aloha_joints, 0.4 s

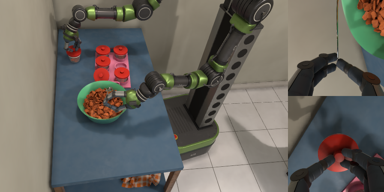R joints 5 42 53 16 -63 139, 760 -274 868, -2 -15 -99, -86 -49 10, 10, tips 0 -10 143, 12 19 146, -12 15 146. L joints 7 5 104 0 -64 -35, 696 240 959, 95 -26 -18, -5 43 -90, 0, tips 0 9 144, 12 -5 146, -12 -5 146. Torso joints 618. Base. Camera 886 945 1839, -31 -59 -75, -93 35 11
[0.116, 0.087, 1.808, 0.006, -1.116, -0.611, 0.00, 0.000, 0.009, 0.144, 0.012, -0.005, 0.146, -0.012, -0.005, 0.146, 0.086, 0.731, 0.925, 0.278, -1.104, 2.431, 0.08, 0.000, -0.010, 0.143, 0.012, 0.019, 0.146, -0.012, 0.015, 0.146, 0.618, 0.000, 0.000, 0.000]

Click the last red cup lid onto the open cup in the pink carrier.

[0.116, 0.088, 1.808, 0.007, -1.117, -0.611, 0.00, 0.000, -0.016, 0.130, 0.012, 0.017, 0.134, -0.012, 0.018, 0.131, 0.145, 0.724, 0.905, 0.450, -1.086, 2.374, 0.00, 0.000, 0.005, 0.136, 0.012, 0.003, 0.140, -0.012, 0.001, 0.139, 0.618, 0.000, 0.000, 0.000]
